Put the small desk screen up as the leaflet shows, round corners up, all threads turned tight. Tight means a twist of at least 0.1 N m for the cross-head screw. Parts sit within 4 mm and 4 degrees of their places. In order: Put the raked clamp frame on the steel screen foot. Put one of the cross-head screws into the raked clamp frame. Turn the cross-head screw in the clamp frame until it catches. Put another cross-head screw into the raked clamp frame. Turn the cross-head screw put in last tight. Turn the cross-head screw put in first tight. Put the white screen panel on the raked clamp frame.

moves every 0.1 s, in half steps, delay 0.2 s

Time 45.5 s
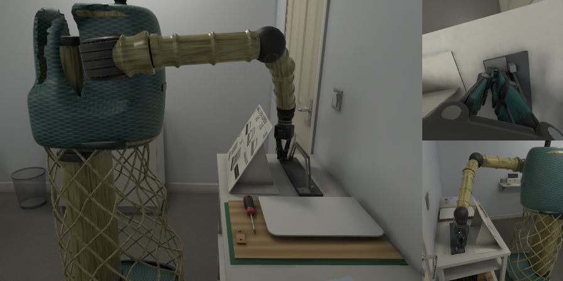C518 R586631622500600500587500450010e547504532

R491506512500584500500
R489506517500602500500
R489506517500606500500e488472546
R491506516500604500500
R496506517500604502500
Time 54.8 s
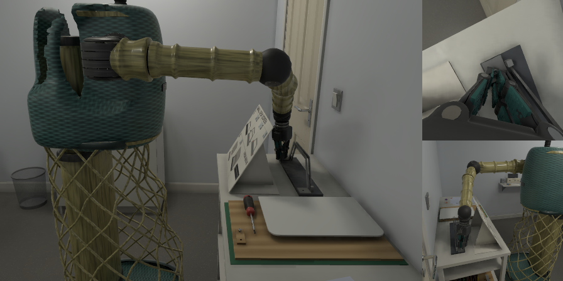C518 R586631622509599510575500434010e548521512

R495492505500528500500
R492492508498546500500
R490494510498556502500
R491496512498562502500
R492496512498564502500
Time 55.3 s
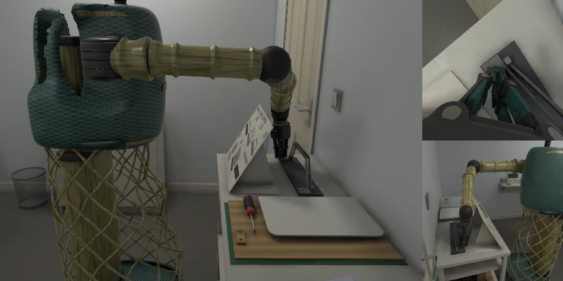C518 R584630623511599507551500414010e548519516

R492496512498562502500
R496496509498546502500
R497498507500528500500
R498498502500516500500
R498498500500508500500
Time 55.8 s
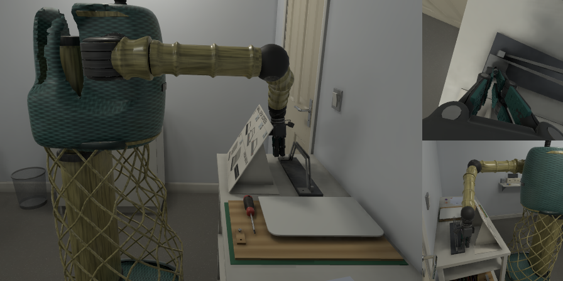C518 R583629626511599501506500400010e548518521

R500500502500504500500
R500500502500502500500
hold
hold
hold
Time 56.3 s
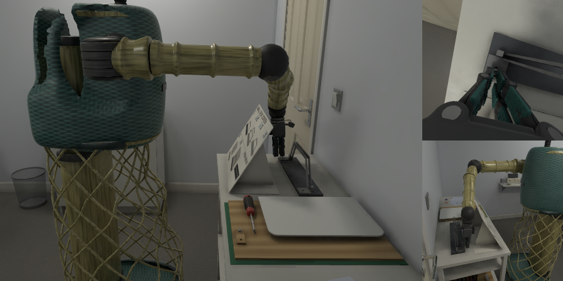C518 R583629626510599500501500400010e548518522

R502502500
R506504499
R506506501
R504508501
R502508500
R502506500
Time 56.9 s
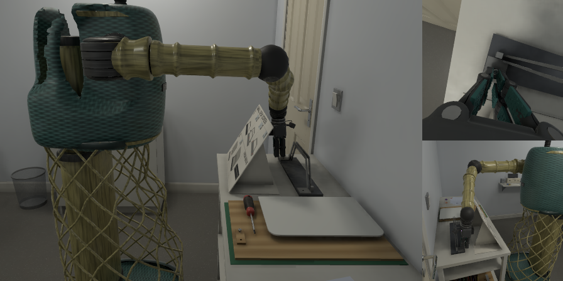C518 R584630626510599500501500400010e548519522

R502506500
R500506500
R500504500
R500504500
hold
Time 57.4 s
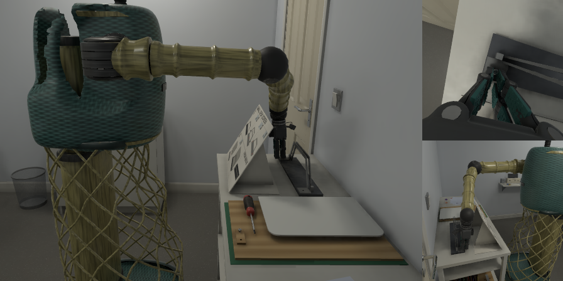C518 R584632626510599500501500400010e548520523

hold
hold
hold
hold
hold
R500500500
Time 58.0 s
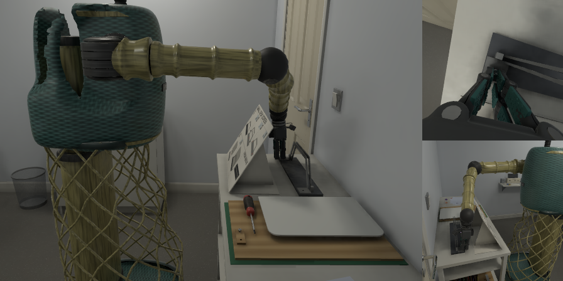C518 R584633626510599500501500400010e548521523

R500502500
R500504500
hold
hold
R500502500
R500500500
R500498500
R500496500
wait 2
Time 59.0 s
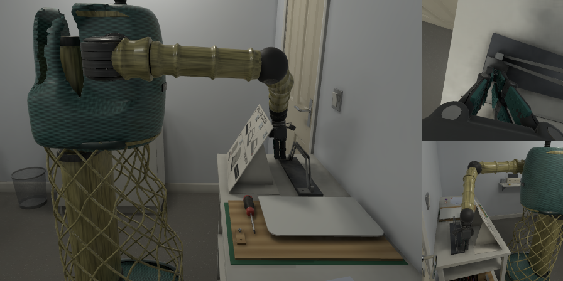C518 R584632626510599500501500400010e548520523

hold
R498502500
hold
R500502500
hold
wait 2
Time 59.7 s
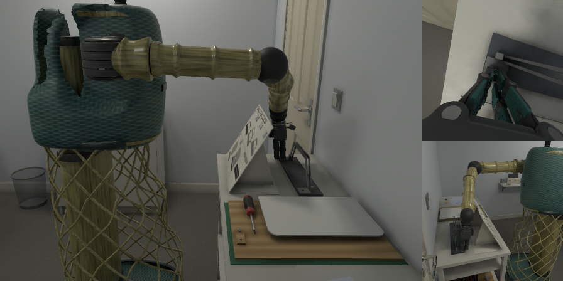C518 R584633626510599500501500400010e548521523

R500500500500500500510
R500500500500500500505
hold
hold
hold
hold
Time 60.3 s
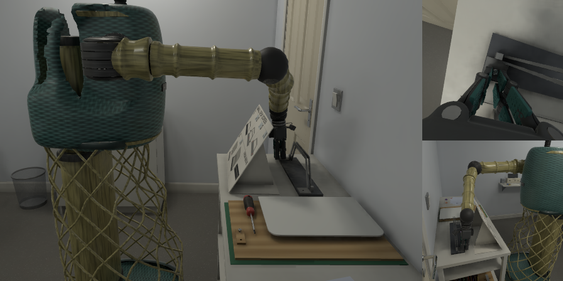C518 R584633626510599500501500400015e548521523

R500500500500486502500
R501500496499470504500
R502500491497450507500
R504498489498434509500
R506498490498426509500
R508500490495424507500
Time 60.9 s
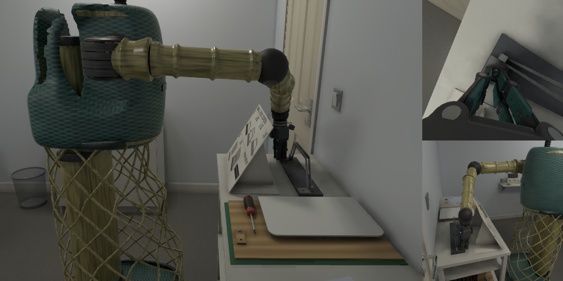C518 R585632624505600502536500407015e548522520

R508500492495424505500
R509498494497424505500
R509498494498426502500
R509500494498430500500
R507500496498448500500
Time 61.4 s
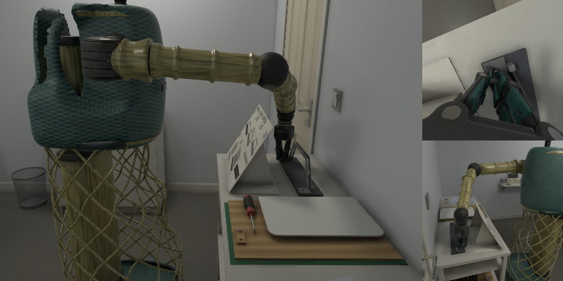C518 R587632622500600501588500453015e548525519

R504500499500468500500
R502498500500482500500
R502498500500488500500
R502500500
R500500500500498500500
